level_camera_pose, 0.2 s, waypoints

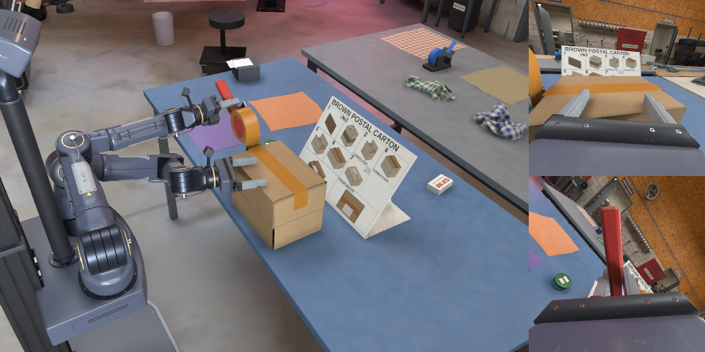R -94 814 1453, 86 0 52, 28 -85 -46, 22. L -15 879 1163, 96 4 27, 27 0 -96, 100. Base. Camera 1083, 0 61 79, 100 -1 0
R477703613586500552528415454022 L496720541596504527527500404100 B500500500

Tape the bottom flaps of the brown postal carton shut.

R477703612586500551526415455000 L497722541596508527527500404100
